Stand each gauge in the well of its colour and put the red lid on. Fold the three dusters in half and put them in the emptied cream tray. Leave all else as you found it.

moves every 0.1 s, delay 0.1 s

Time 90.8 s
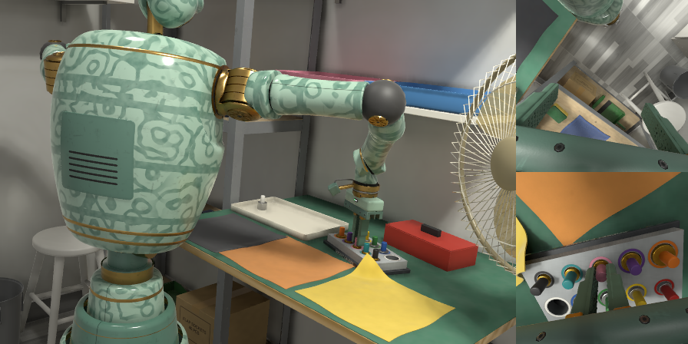C513 R575619586500600499463501593013e564522529 L419574660500600500405500532110e348519674

hold
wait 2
R500500499500500500518
hold
hold
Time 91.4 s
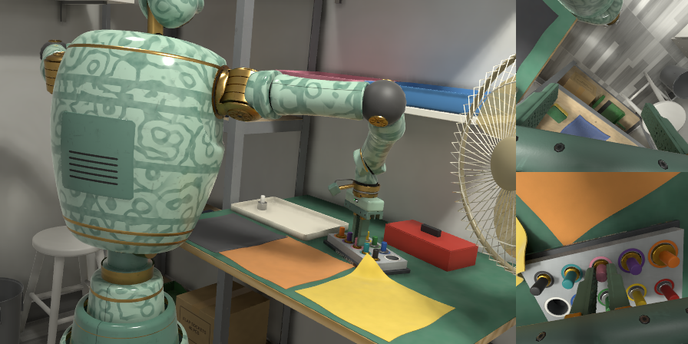C513 R575619586500600499463501593031e564522529 L418574660500600500405500532110e348519674

R499499499501501500500
hold
R500495500500500500500
R500489500
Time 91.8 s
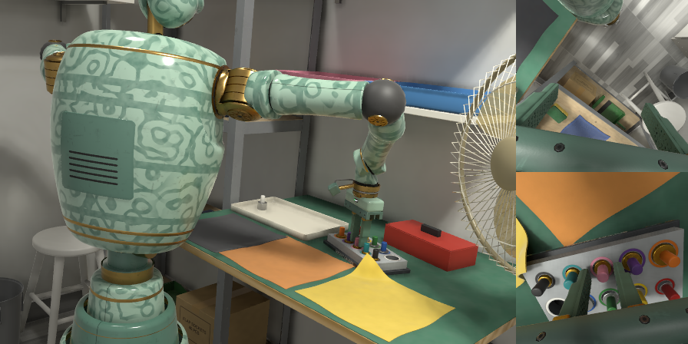C513 R575619586500600500464500593031e564522528 L418574660500600500405500532110e348519674

R500485500
R499485500
R500490500
R500496500
